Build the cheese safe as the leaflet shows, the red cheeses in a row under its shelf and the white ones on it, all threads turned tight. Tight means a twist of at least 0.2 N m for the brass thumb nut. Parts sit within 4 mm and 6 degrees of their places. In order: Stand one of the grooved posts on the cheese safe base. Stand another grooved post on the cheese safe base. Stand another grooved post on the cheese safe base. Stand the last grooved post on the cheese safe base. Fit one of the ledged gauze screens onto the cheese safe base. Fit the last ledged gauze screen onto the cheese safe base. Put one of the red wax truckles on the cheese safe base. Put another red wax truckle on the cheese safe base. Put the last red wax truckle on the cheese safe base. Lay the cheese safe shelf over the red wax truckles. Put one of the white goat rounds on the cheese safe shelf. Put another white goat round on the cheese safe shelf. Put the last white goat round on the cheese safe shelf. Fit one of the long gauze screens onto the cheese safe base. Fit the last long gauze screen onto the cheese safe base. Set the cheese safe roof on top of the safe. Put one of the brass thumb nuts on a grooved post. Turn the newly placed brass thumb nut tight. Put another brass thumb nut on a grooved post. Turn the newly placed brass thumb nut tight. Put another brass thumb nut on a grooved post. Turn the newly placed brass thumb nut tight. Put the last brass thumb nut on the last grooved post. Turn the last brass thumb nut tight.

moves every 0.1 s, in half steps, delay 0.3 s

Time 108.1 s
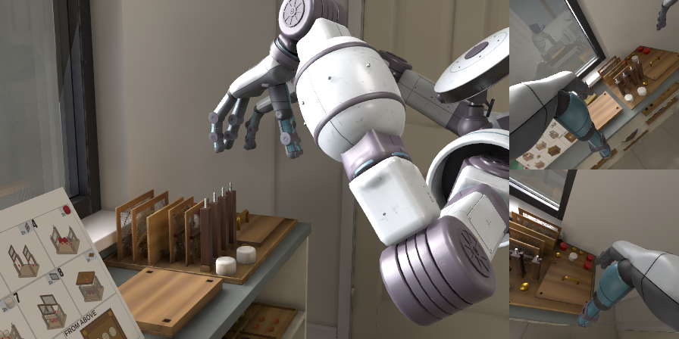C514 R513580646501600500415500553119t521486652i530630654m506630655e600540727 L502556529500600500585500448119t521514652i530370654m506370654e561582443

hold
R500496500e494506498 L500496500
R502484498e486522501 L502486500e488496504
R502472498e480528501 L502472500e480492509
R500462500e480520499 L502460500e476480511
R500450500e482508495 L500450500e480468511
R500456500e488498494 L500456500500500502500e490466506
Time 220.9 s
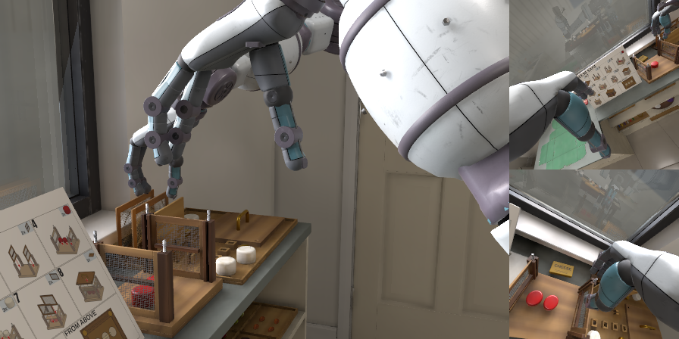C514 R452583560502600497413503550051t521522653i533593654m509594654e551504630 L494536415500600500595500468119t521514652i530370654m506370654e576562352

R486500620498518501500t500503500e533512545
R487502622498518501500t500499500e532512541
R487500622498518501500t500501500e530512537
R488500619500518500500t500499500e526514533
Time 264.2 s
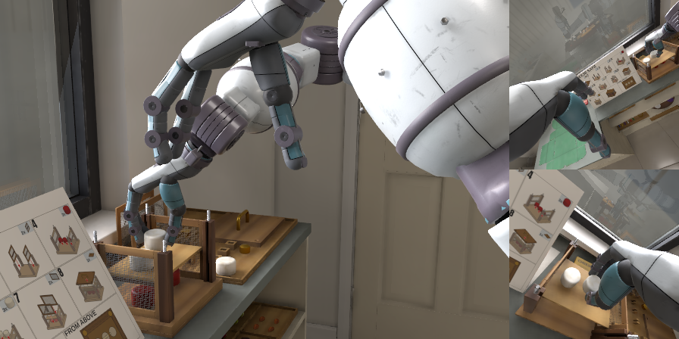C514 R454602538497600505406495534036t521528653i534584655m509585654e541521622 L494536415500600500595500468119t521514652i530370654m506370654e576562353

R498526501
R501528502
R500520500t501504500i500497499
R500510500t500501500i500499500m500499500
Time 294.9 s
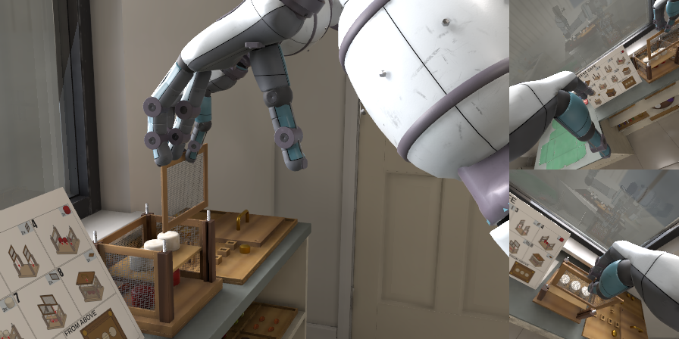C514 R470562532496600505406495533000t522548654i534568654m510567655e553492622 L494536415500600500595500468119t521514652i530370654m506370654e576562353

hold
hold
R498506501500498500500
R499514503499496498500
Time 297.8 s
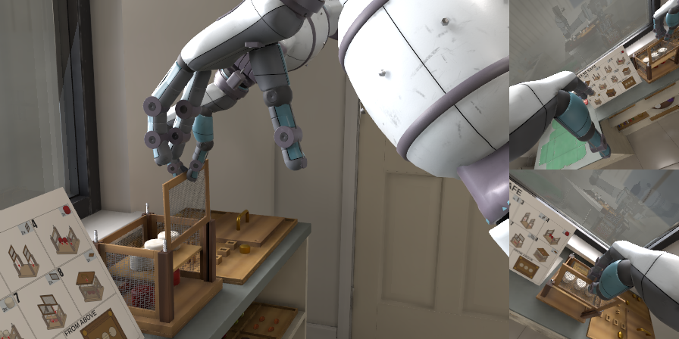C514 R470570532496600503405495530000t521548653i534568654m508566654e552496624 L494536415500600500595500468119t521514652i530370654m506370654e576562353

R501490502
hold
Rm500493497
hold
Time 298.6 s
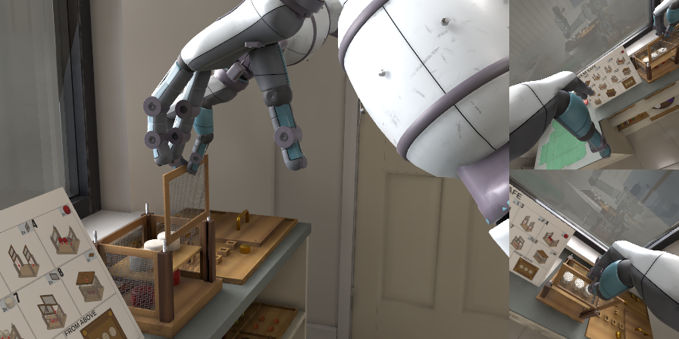C514 R470566532496600503405495530000t521548653i534568654m509567654e552495624 L494536415500600500595500468119t521514652i530370654m506370654e576562353

R498502501
R500500500498500501500
hold
hold
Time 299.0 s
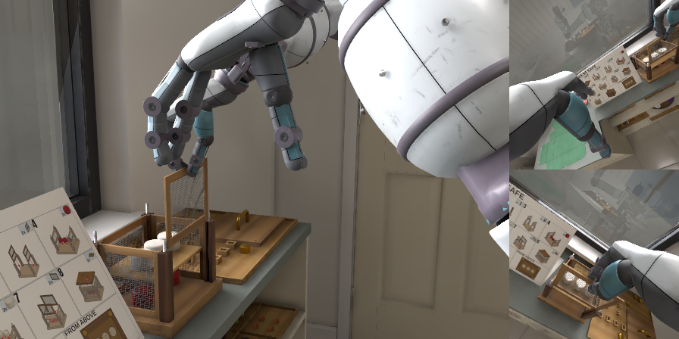C514 R470568532496600501404496528000t521548653i534568654m509567654e552496625 L494536415500600500595500468119t521514652i530370654m506370654e576562353

hold
R499500498502502499500
R499502498503502501500
hold
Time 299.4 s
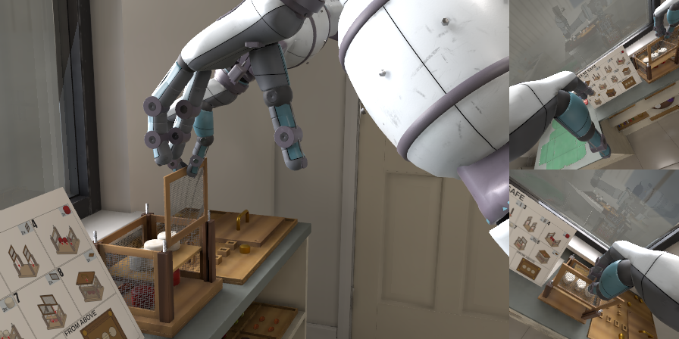C514 R470568532496600501404496528000t521548653i534568654m509567654e552497626 L494536415500600500595500468119t521514652i530370654m506370654e576562353

R500500500
hold
hold
hold
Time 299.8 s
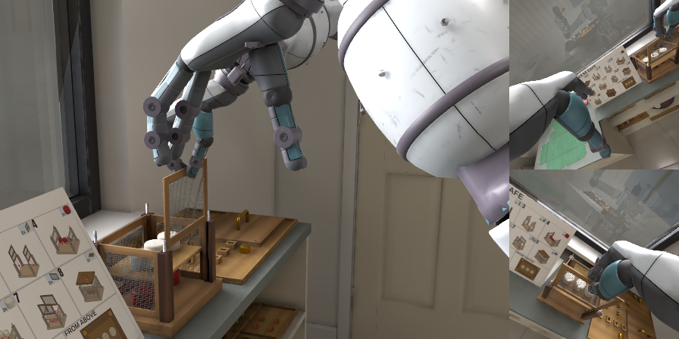C514 R470568532495600502404495529000t521548653i534568654m509567654e552496625 L494536415500600500595500468119t521514652i530370654m506370654e576562353

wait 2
R501500502500502500500
R501502502
R500504500
R500506500
R500506500
R500506500
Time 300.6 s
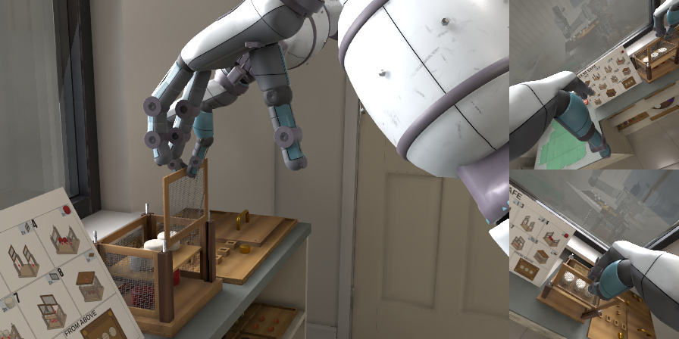C514 R470568532495600502405495530000t521548653i534568654m509567654e552497625 L494536415500600500595500468119t521514652i530370654m506370654e576562353

R500506500
Rt500513496m499492496
hold
hold
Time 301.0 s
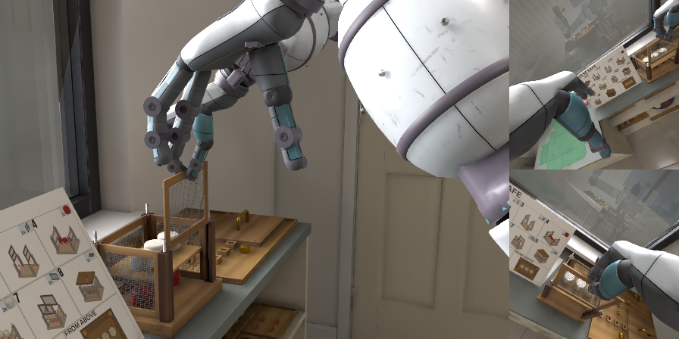C514 R470570532495600502405495530000t521548653i534568654m509567654e552497625 L494536415500600500595500468119t521514652i530370654m506370654e576562353

R500528500e496508500
R500556500e488520498
R500574500e485530500
R500572500e485532500
R500576500e483538500
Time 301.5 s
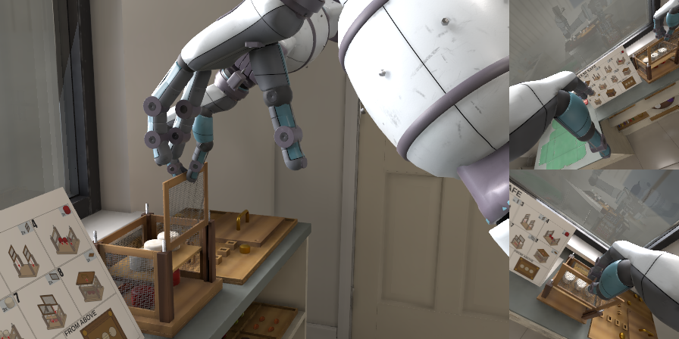C514 R470572532495600502405495530000t521548653i534568654m509567654e551498625 L494536415500600500595500468119t521514652i530370654m506370654e576562353

R500570500e484534498
R502566499e486530497
R502556499
R500542500
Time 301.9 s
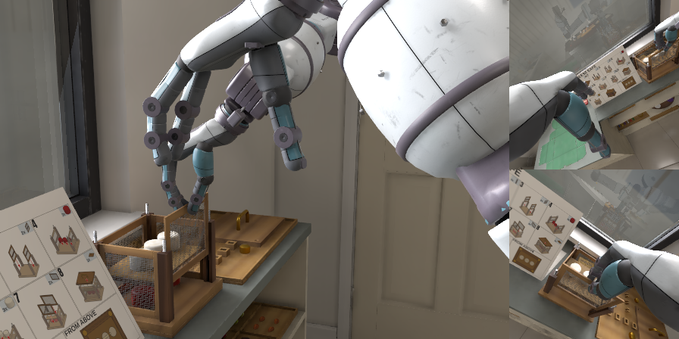C514 R470589532496600502405495530000t521548653i534568654m509567654e547507624 L494536415500600500595500468119t521514652i530370654m506370654e576562353

R500526500t500510497i499495498m500494497
R500512500t500503499i500498499m500498499
Rt500499500i500501500m500501500
hold
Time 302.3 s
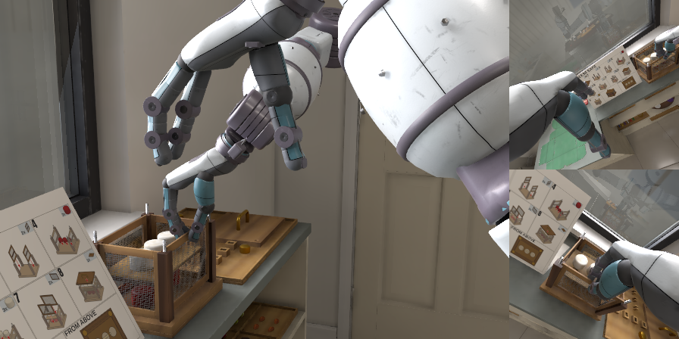C514 R470600532495600502405495530000t521548653i534568654m509567654e545512624 L494536415500600500595500468119t521514652i530370654m506370654e576562353

R500502500i500501500m500501500
Rt500499500i500501500m500501500
Rt500497500i500504500m500503500
Rt500493500i500507500m500508500
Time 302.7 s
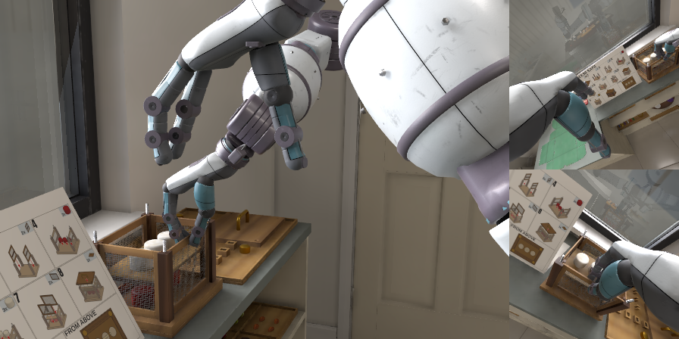C514 R470601532495600502405495530002t521546654i534569654m509568655e544512624 L494536415500600500595500468119t521514652i530370654m506370654e576562353

Ri500507500
Ri500504500
hold
hold
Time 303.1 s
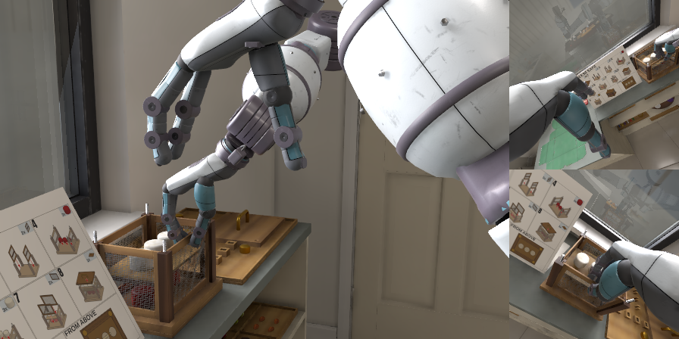C514 R470601532495600502405495530008t521543654i534573654m509571654e544513624 L494536415500600500595500468119t521514652i530370654m506370654e576562353

hold
hold
R500480500
R501458502e510476504
R504438516e521466515
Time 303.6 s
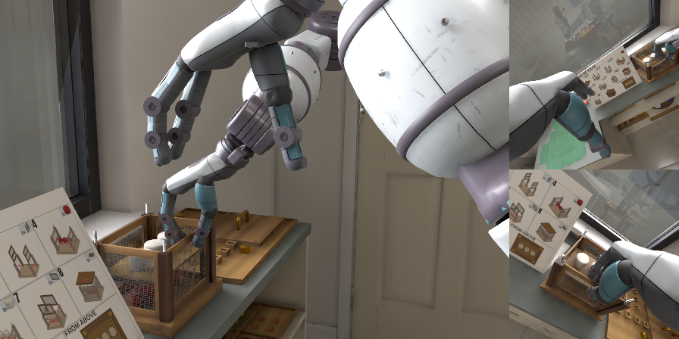C514 R470601532495600502405495530017t521539654i534577654m509576655e544513624 L494536415500600500595500468119t521514652i530370654m506370654e576562353

R508432536e534462531
R515442569499502498500e551470557
R520454598497504499500i500501500m500501500e567480579
R523472616497506499500e573496589
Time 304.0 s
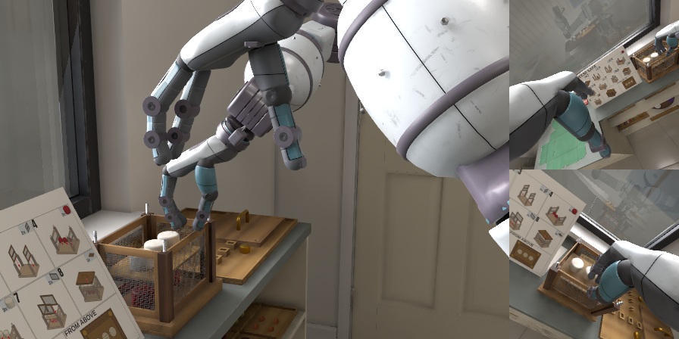C514 R471590535495600502405495530017t521539654i534577654m509576655e549506628 L494536415500600500595500468119t521514652i530370654m506370654e576562353

R523482620497506499500e577502588
R523494620499506498500e577510583
R522498618499506498500t500499500m500501500e579514578
R524502618499506498500e581516573
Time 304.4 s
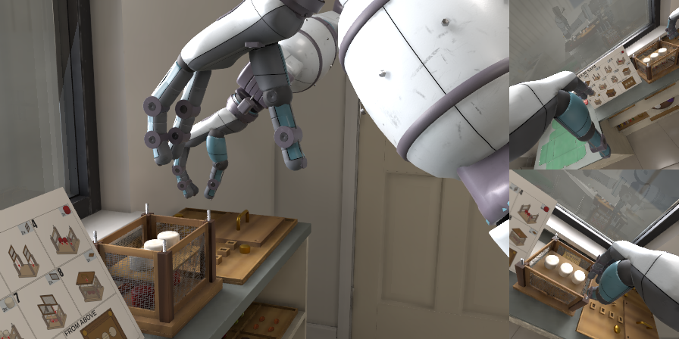C514 R476583558496600500406496533018t521539654i534577654m509577655e564504646 L494536415500600500595500468119t521514652i530370654m506370654e576562353

R524500618497508499500i500501500e584518567
R525498619497508499500e587520564
R525500619499506498500e586522558
R522498618499506498500e586524553
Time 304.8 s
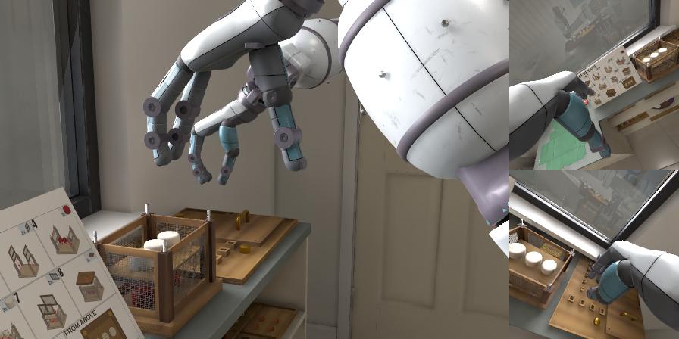C514 R481583584496600499408497538019t521538654i534578654m509578655e582508662 L494536415500600500595500468119t521514652i530370654m506370654e576562353

R522502618497508499500t501499500m500501500e584530548
R522504618497508499500e585530543
R524512618499506498500i500501500e580530537
R523524614499506498500e571536531
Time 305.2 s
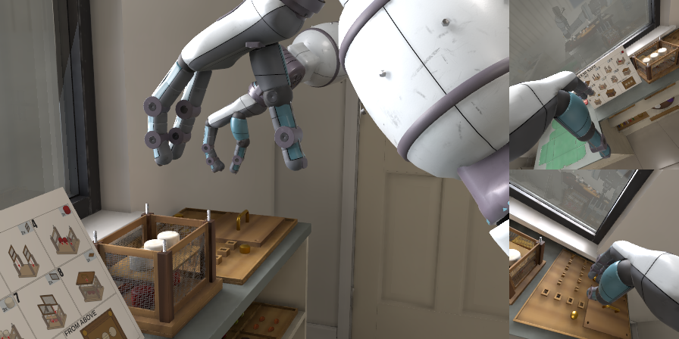C514 R485582606497600498409498542020t521538654i534578654m509578655e596512671 L494536415500600500595500468119t521514652i530370654m506370654e576563353

R522540608497506499500t500499500m500501500e565540527
R520566596498506501500e554538521
R515586580500506500500i500501500
R511600558500506500500
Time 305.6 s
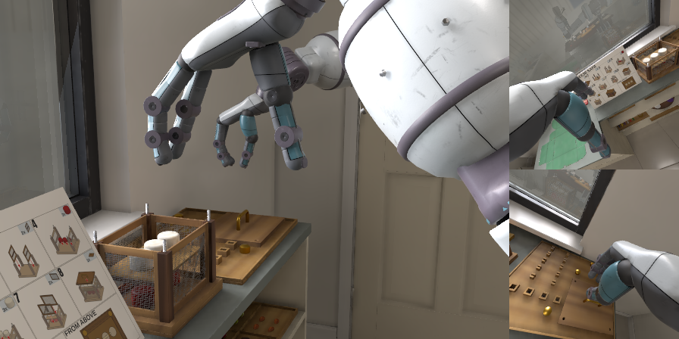C514 R491588634498600496411501547022t522537654i534579654m509579655e617521681 L494536415500600500595500468119t521514652i530370654m506370654e576562353

R506602536500504500500
R504592520500504500500e497526503
R501572508
R500540500500502500500
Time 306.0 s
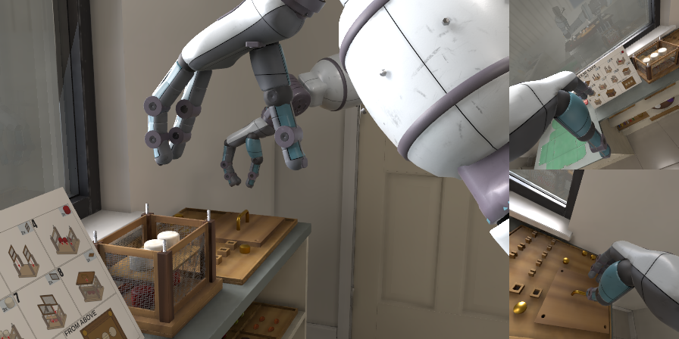C514 R494605647498600495413501550023t521536654i534580654m509580655e622528683 L494536415500600500595500468119t521514652i530370654m506370654e576562353

hold
R500500500
hold
hold
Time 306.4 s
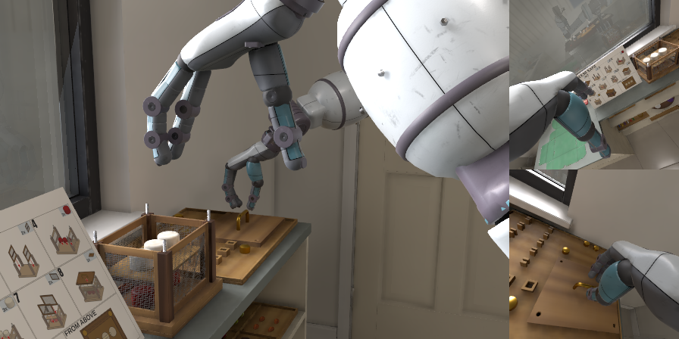C514 R494618648499600495414501551023t521536654i534580654m509580655e621533684 L494536415500600500595500468119t521514652i530370654m506370654e576562353

hold
R500520500
R502538499
R502550499
R500546500
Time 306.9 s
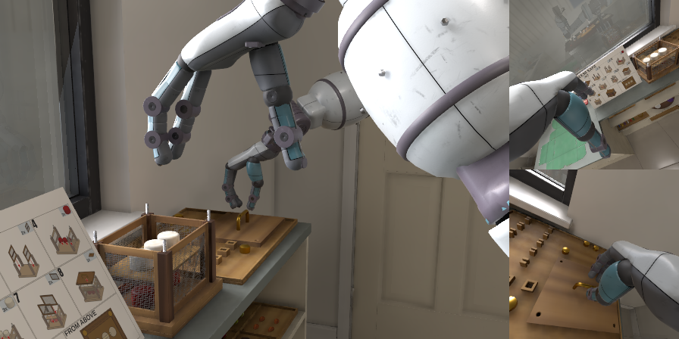C514 R494618648498600495414501551023t521536654i534580654m509580655e621533684 L494536415500600500595500468119t521514652i530370654m506370654e576562353

R500530500e491504499
hold
hold
Rt500503500i500499500m500498500
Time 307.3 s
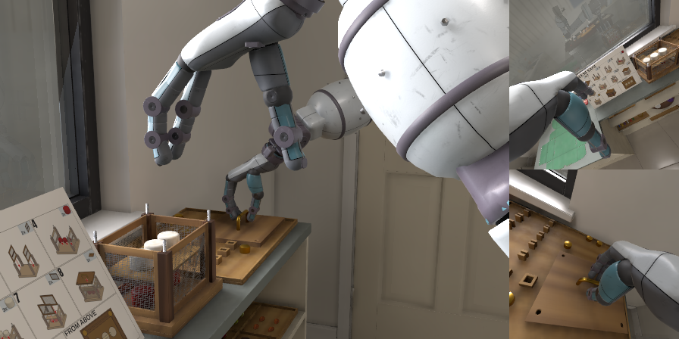C514 R494627648499600495414502551023t521536654i534580654m509580655e619537684 L494536415500600500595500468119t521514652i530370654m506370654e576562353

Rt500506500i500496500m500495500
Rt500506500m500495500
Rt500506500i500496500m500494500
Rt500506500i500495500m500494500
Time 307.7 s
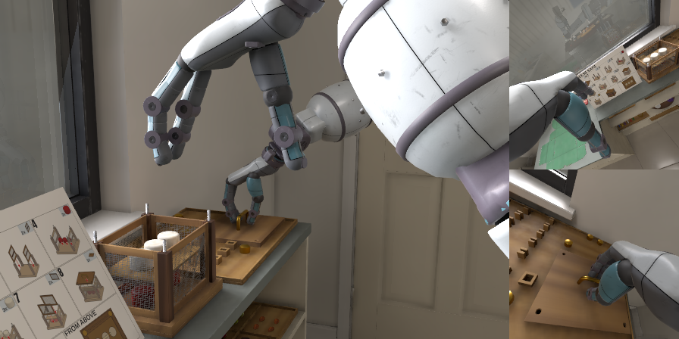C514 R494628648498600495414501551023t521537654i534580654m509580655e619536684 L494536415500600500595500468119t521514652i530370654m506370654e576563353

Rt500505500m500494500
Rt500505500i500495500m500494500
Rt500506500i500495500m500494500
Ri500495500
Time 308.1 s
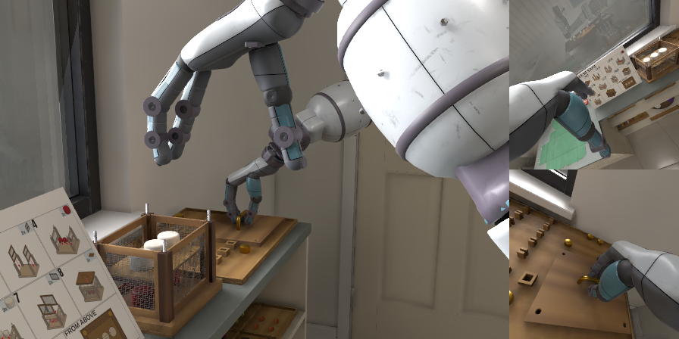C514 R494628648498600495414501551008t522545654i534574655m509572655e618536684 L494536415500600500595500468119t521514652i530370654m506370654e576563353

R500494500i500495500
R500488500t500502499i500499500m500499499
R500478500t500506498i499499499m500497498
R499472498t501511496i499497498m499495497
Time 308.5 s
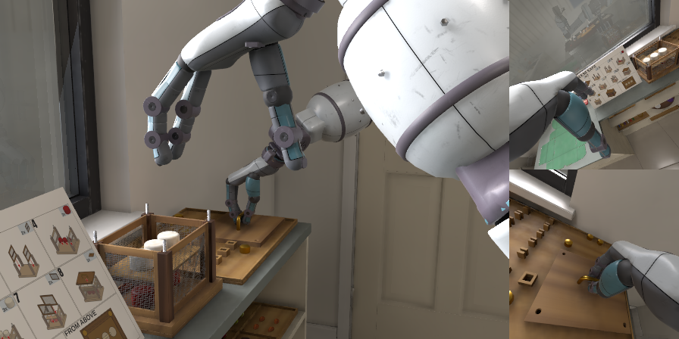C514 R494628648498600495414501551000t522550654i534569655m509566655e618536684 L494536415500600500595500468119t521514652i530370654m506370654e576563353

R499476498t501515495i498494498m499493497
R500486500i499494498m499493497
hold
Ri499493497m499493496
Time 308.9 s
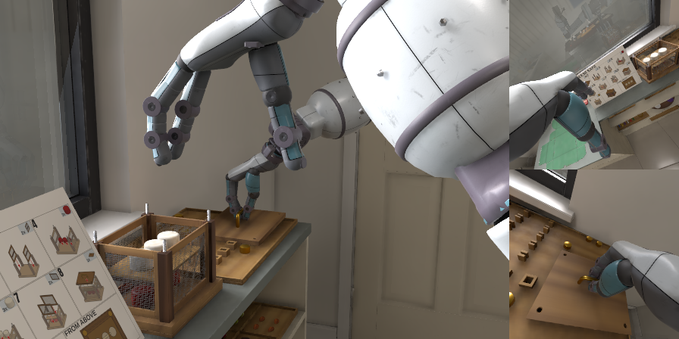C514 R494625648498600495414501551000t522552653i534568654m509565654e619535684 L494536415500600500595500468119t521514652i530370654m506370654e576563353

hold
hold
R502468499
R501438497e513480501
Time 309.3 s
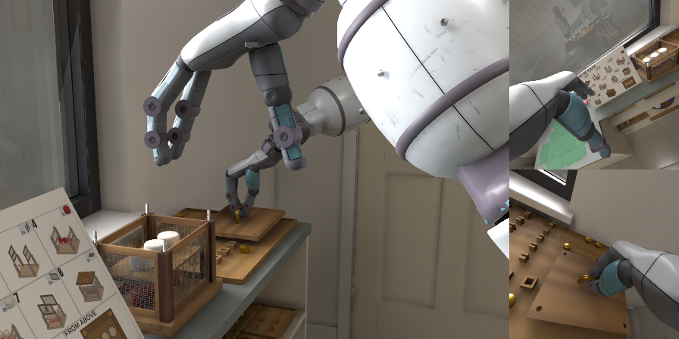C514 R494623648498600495414501551000t522553653i534567654m509565654e620535684 L494536415500600500595500468119t521514652i530370654m506370654e576563353

R499406492e513470499
R496392484i498495498m500494497e505462496
R489388468e493458492
R481390447e475452486
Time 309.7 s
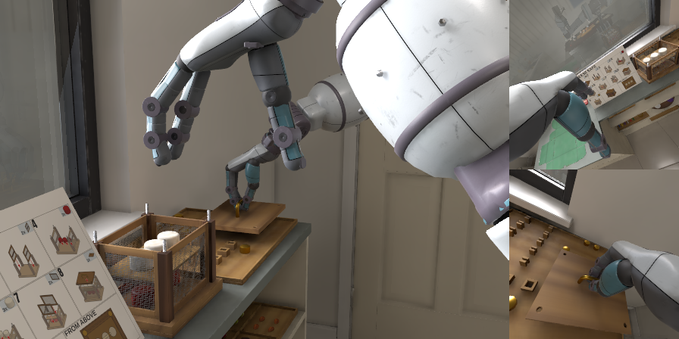C514 R494615648498600495414501551000t521553653i534567654m508564654e622531684 L494535415500600500595500468119t521514652i530370654m506370654e577562353

R472402425500500500500i499494498e456452481
R466422406e437448474
R463452394e424454468
R460470387e412460460
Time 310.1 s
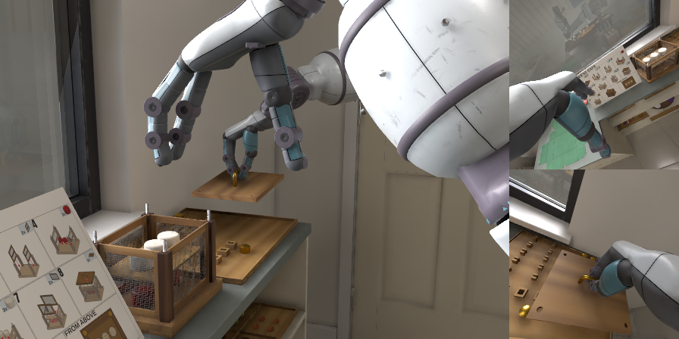C514 R491591640498600494414501551000t521554653i533567654m509564654e617522681 L494536415500600500595500468119t521514652i530370654m506370654e576562353

R459486383497500499500e408466455
R458492381t501512496e406470450
R459498383e406476445
R459498383t501513495i499495498e406480439
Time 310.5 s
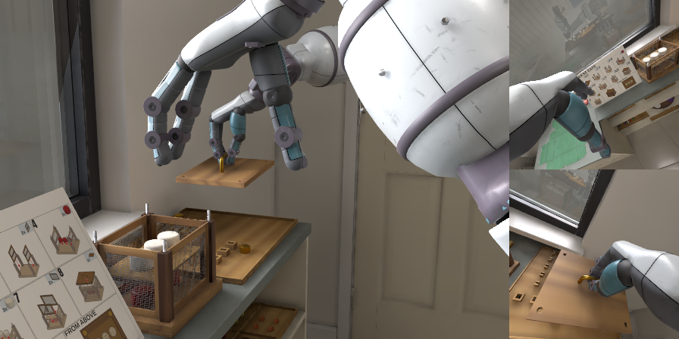C514 R483582617498600494414501551000t521554653i533567654m509564654e599513673 L494536415500600499595500468119t521514652i530370654m506370654e576562353

R459498383e408480434
R459496383e413480430
R459498383e416484426
R459498383e418488421
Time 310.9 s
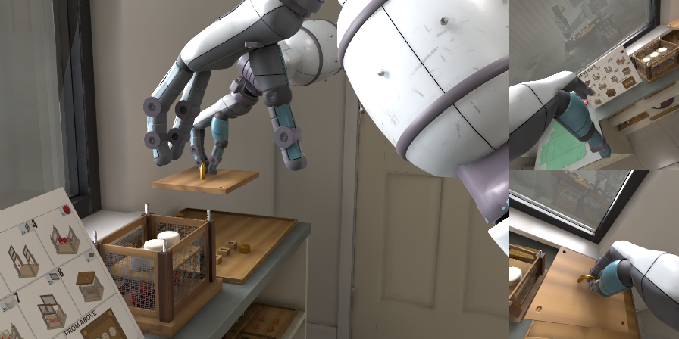C514 R475582595499600493414502551000t522554653i533567654m509565654e583510663 L494536415500600499595500468119t521514652i530370654m506370654e576562353

R459496383498500501500e422488415
R461498382e425494412
R460496387e431496409
R463496392e439500415
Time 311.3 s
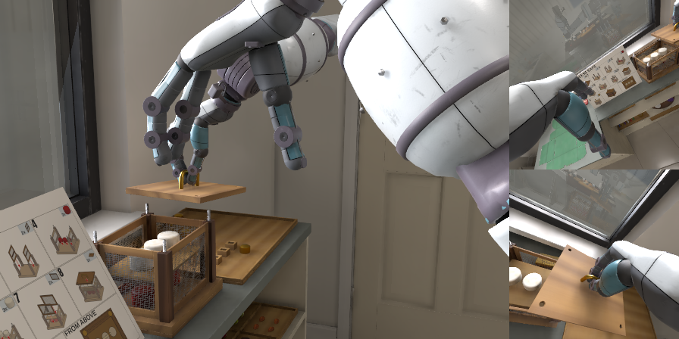C514 R466582569498600493414502551000t522555652i533567654m509565654e564506647 L494536415500600499595500468119t521514652i530370654m506370654e576562353

R472504416e454502430
R481506443e470504452
R489504474e486502477
hold
